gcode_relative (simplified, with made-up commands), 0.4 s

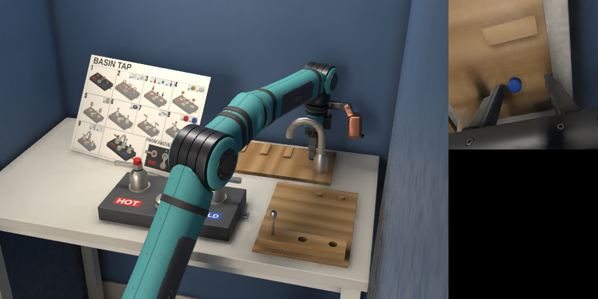R 945 -256 37, 0 0 -100, 100 4 0, 61. Camera -547 -460 837, 84 27 -47, 31 -95 0

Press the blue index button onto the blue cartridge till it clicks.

G91 G1 X-0.2 Y0.1 Z-3.3
